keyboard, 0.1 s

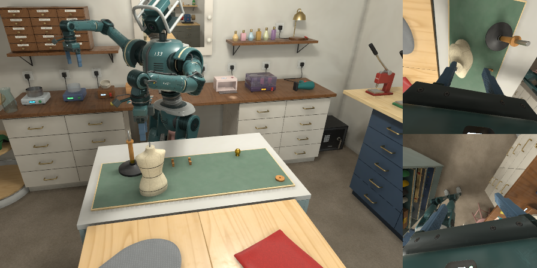R -755 383 1677, 0 100 0, -77 0 64, 110. L -217 479 943, -1 100 0, -10 0 100, 60. Base. Camera 730, 0 45 89, 100 0 0

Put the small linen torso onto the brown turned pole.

L> d6 s8 q6
